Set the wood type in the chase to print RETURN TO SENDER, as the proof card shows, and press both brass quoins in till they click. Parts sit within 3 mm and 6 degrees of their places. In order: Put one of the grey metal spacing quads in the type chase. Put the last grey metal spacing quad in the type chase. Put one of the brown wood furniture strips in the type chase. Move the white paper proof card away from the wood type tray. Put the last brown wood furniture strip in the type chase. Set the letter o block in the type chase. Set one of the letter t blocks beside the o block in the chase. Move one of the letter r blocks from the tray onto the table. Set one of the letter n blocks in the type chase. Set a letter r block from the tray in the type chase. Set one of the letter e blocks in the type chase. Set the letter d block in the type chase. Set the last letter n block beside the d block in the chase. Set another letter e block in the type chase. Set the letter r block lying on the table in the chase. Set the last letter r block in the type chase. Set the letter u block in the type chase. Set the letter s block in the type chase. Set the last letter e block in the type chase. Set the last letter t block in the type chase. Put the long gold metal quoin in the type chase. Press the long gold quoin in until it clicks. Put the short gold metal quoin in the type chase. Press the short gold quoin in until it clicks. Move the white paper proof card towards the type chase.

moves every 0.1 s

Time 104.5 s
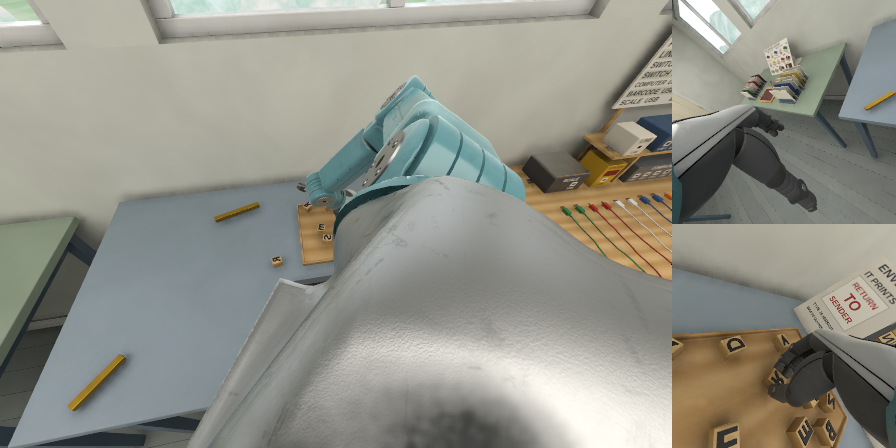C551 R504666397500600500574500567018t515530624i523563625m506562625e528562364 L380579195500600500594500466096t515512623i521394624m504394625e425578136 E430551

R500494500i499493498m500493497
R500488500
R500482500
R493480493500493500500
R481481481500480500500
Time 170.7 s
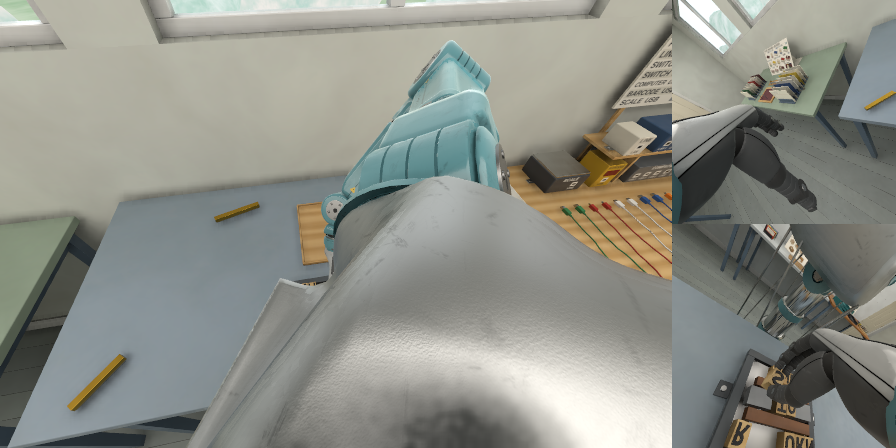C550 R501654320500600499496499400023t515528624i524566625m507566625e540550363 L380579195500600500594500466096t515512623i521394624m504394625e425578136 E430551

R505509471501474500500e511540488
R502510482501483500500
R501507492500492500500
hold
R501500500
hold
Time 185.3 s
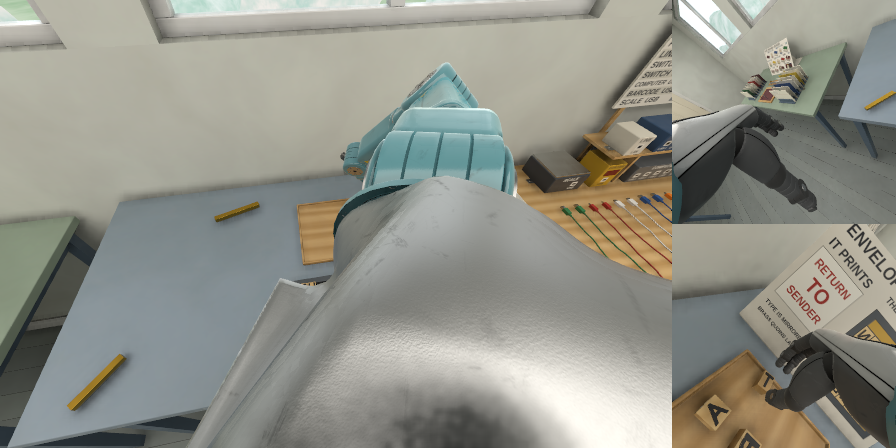C550 R533660409500600500594500533036t515521624i524572625m506572625e538559362 L380579195500600500594500466096t515512623i521394624m504394625e425578136 E430551

R499518503t501504500i499497500m500497500
R499510501t501506500i499495500m500495500
R499503501i500495500m500495500
R500500501t500505500i500495500m500495500
Rt500504500i500495500m500495500
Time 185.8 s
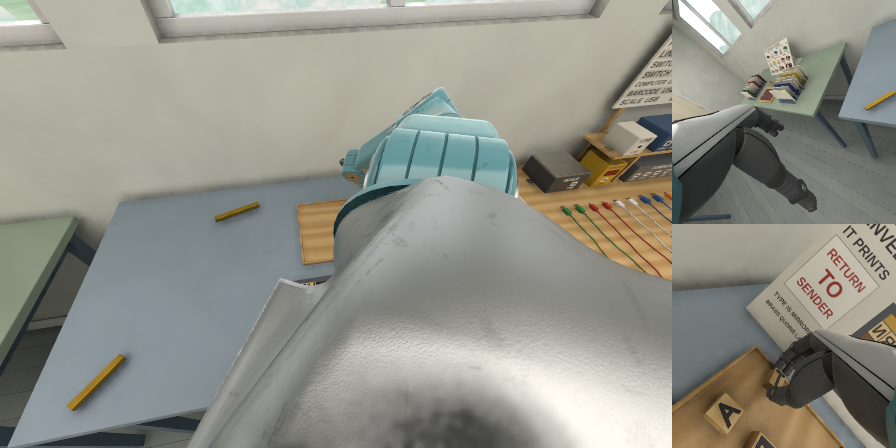C550 R533666410500600500594500533026t515526625i524567626m506567626e537565360 L380579195500600500594500466096t515512623i521394624m504394625e425578136 E430551

Rt500501500i500499500m500499500
Rt500506498i500498499m500498498
Rt501512497i499496499m500496498
Rt501514496i499494498m500494497
hold
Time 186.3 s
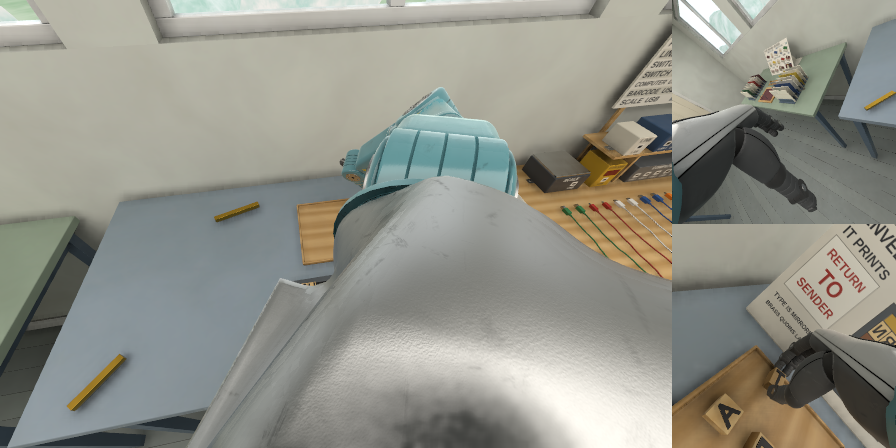C551 R533666410500600500594500533023t515528624i524566625m507566625e537565360 L380579195500600500594500466096t515512623i521394624m504394625e425578136 E430551

R500498500i499492498m499493498
R500494500
R500488500i499493498
R499482500
R497476491500507500500
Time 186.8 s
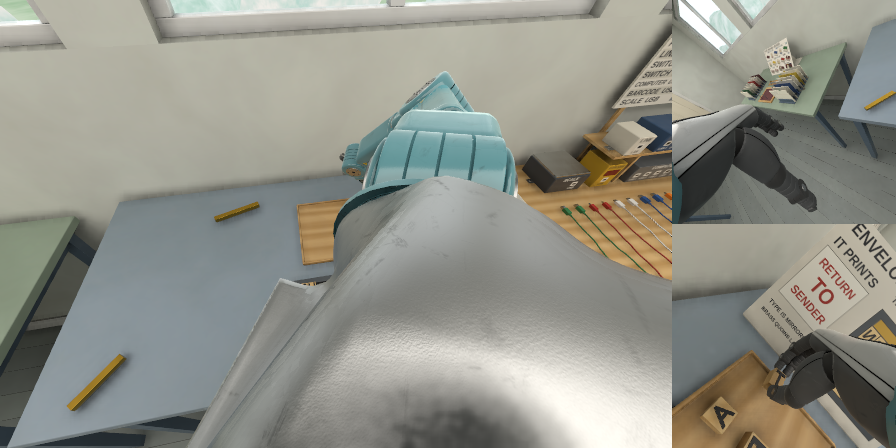C551 R533660410500600500595500532023t515527624i524566625m506566625e538560362 L380579195500600500594500466096t515512623i521394624m504394625e425578136 E430551

R493470475500519500500
R488466461500532500500
R483464451499542500500
R479465448499547500500
R473467450499549500500
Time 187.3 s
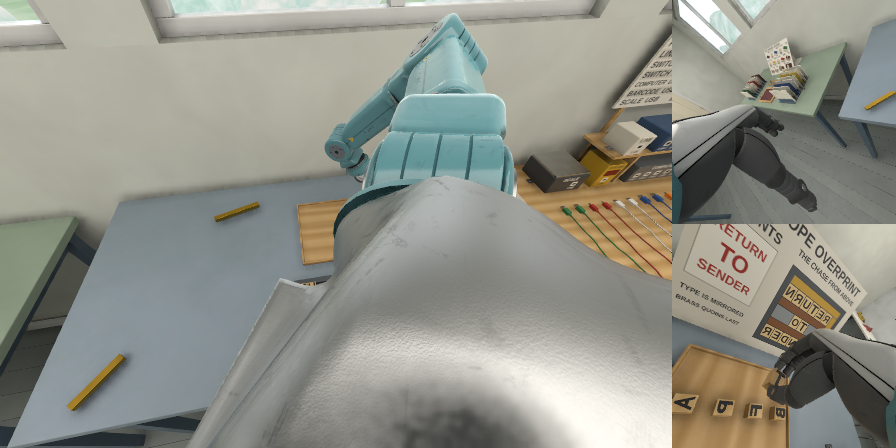C550 R525643388500600502595501467023t515528624i524566625m506566625e537543365 L380579195500600500594500466096t515512623i521394624m504394625e425578136 E430551

R467469456498550500500
R461470464498550500500
R455472472499550500500
R449473479499550501500
R445476485499549501500
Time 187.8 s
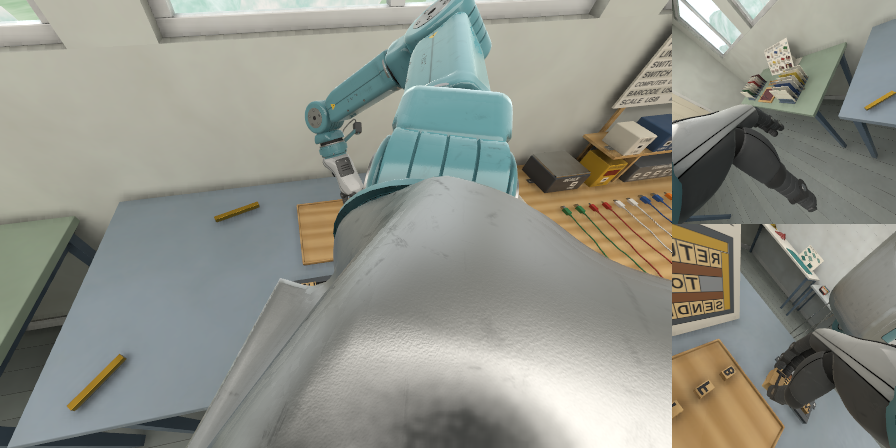C550 R502627372501600501534501406023t515528624i524566625m506566625e536535365 L380579195500600500594500466096t515512623i521394624m504394625e425578136 E430551

R443480491499547501500
R451487495499539501500
R464495498499528501500
R475510496499523501500
R481527490500527501500
